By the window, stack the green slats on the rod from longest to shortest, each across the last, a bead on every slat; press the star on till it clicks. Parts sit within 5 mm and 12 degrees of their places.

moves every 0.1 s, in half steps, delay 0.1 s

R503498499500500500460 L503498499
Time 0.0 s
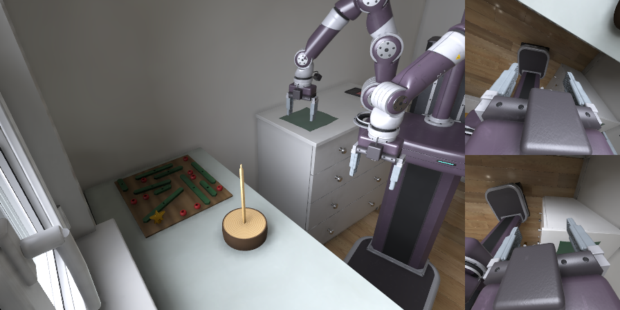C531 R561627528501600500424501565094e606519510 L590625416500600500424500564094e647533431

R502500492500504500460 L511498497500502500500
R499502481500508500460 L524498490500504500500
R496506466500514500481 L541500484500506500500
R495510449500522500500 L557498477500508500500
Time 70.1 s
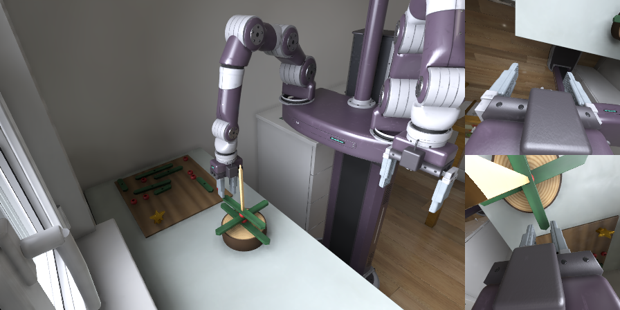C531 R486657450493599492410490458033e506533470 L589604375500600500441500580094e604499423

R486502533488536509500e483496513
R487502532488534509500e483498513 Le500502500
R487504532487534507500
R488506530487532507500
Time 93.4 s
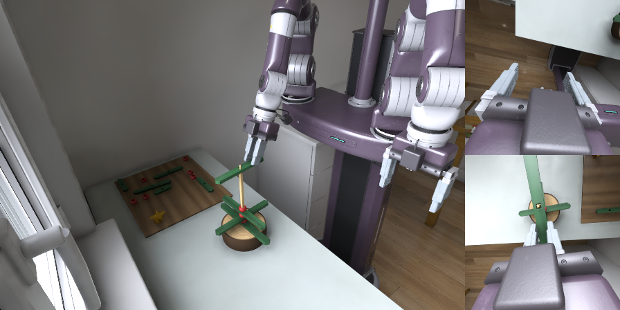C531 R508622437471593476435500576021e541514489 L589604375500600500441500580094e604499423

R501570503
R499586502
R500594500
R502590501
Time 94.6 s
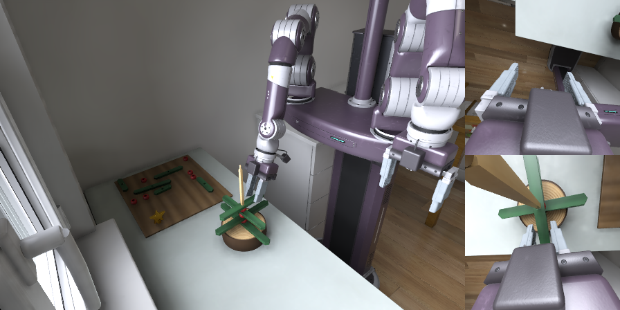C531 R508654437472593476435500576033e539541483 L589604375500600500441500580094e604499423

hold
R505488507504500498500
R507480513508500493500
R490482526513504489500
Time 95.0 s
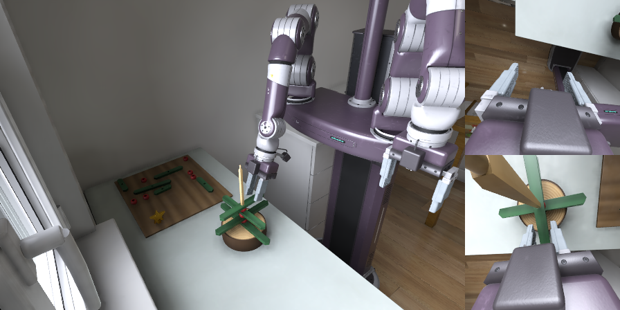C531 R509652438474594478435499576033e538537481 L589604375500600500441500580094e604499423

R471490539515510486504
R460498542514514483500
R457504540513514482500
R459506539512512484500
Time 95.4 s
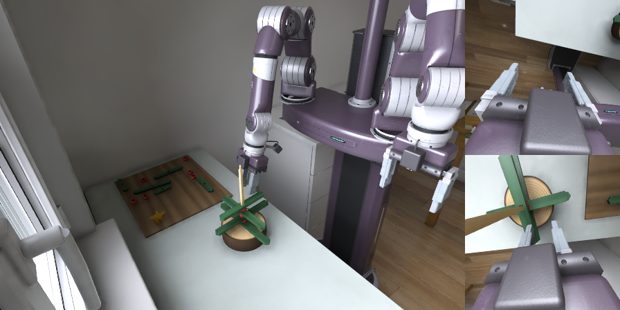C531 R501651446484598489442499581037e524529472 L589604375500600500441500580094e604499423

R468504532510510487500
R476504523506508490500
R476502518505508491500
R478502519504508493500
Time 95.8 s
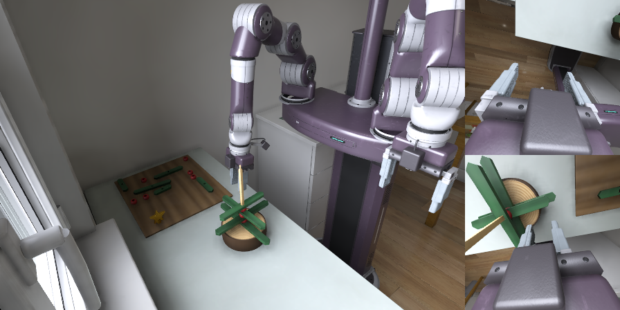C531 R495652452492600495447500585037e511527467 L589604375500600500441500580094e604499423

R478502519504506493500e474506510 Le499498497
R470502517501508494500
R447504532495516502500
R415506544486520513500
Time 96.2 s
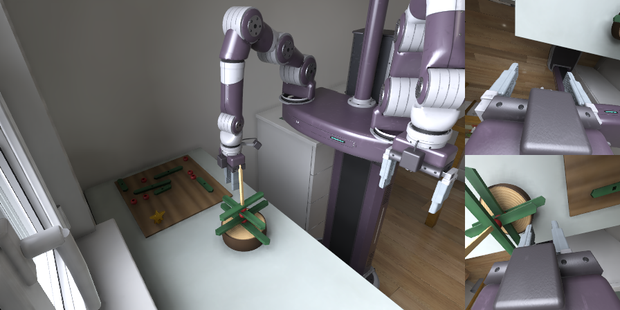C531 R488653457495600496454501589037e504529471 L589604375500600500441500580094e604499423

R402518551485520519500
R394518546485520522500
R391516539489518524500
R392520536490516526500
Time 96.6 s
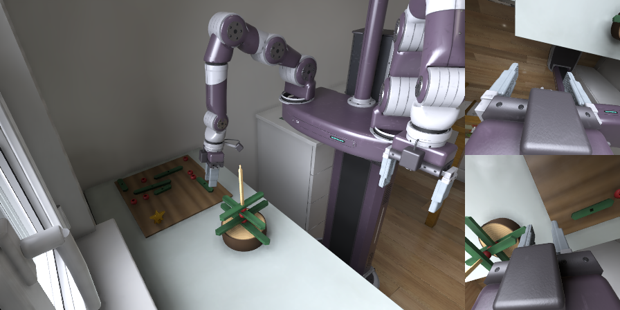C531 R466658466480597488467505594037e492534481 L589604375500600500441500580094e604499423

R391522530491512527500
R392522524491510527500
R391522519493508528500
R392524517493506528500
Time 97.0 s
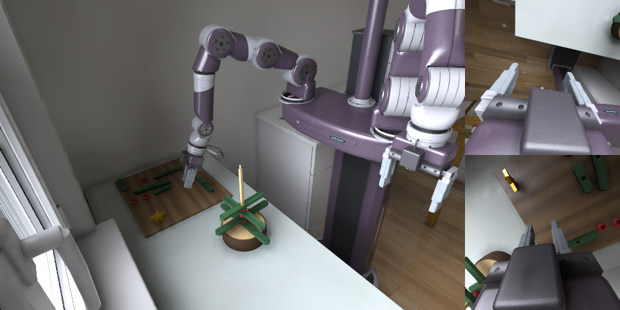C531 R443663471461591484473505596037e484544488 L589604375500600500441500580094e604499423

R392524517494504527500
R392522517496504528500
R392522517498502529500
R396524517498502529500
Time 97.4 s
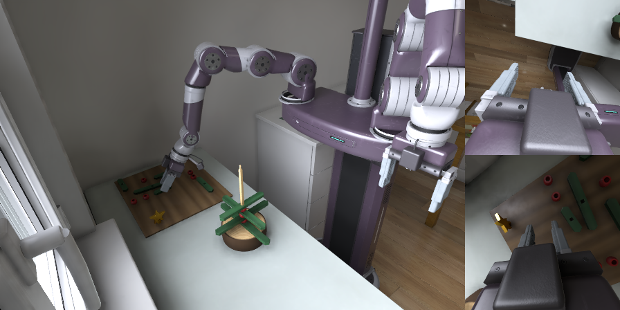C531 R419670475444581483475503597037e478559493 L589604375500600500441500580094e604499423

R412522517497502526500
R429518515497502521500
R452510512498502515500
R473506508500502512500
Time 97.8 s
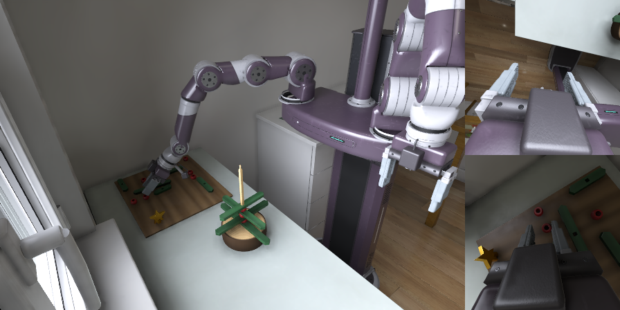C531 R403674479433573483477501597037e475572496 L589604375500600500441500580094e604499423

R489502503
hold
hold
hold
hold
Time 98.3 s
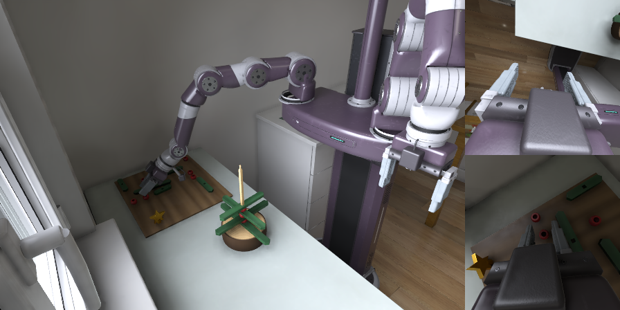C531 R401675479431571484477500597037e475574497 L589604375500600500441500580094e604499423

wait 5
R503496499
hold
hold
R502500501
R503506499
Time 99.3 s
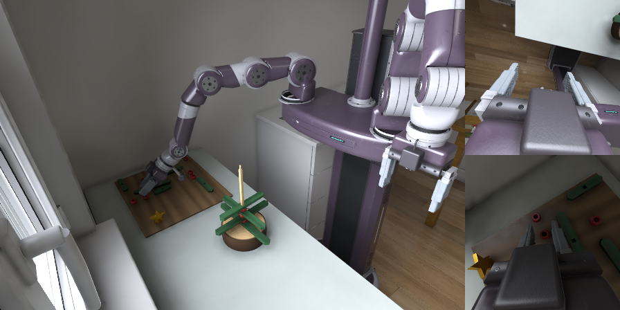C531 R401675479431571484477500597037e475574496 L589604375500600500441500580094e604499423

R503514499
R501522498
R501526498
R502520501
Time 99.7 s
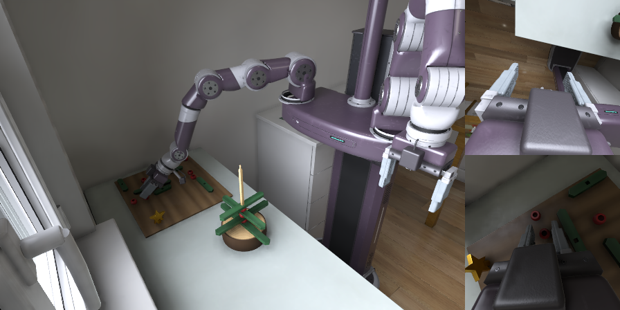C531 R401680479431571484477500597037e475579496 L589604375500600500441500580094e604499423

R503512502
hold
hold
R502498501500500500477
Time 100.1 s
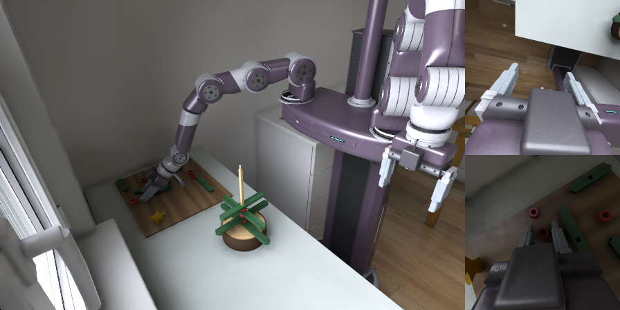C531 R401681479431571484477500597032e475580496 L589604375500600500441500580094e604499423

hold
hold
hold
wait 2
R503484499
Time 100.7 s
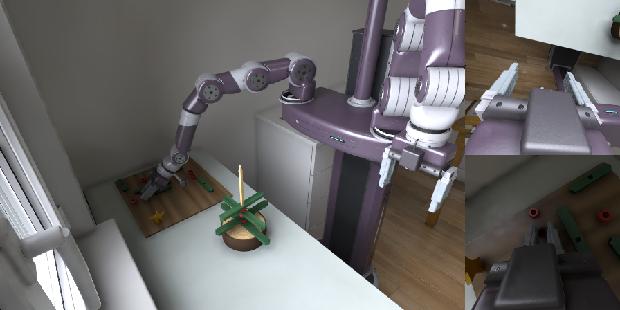C531 R401682479431571484477500597022e475581496 L589604375500600500441500580094e604499423

R508468498500498500500
R523452488500496500500
R541446480500494500500
R561440470500492500500
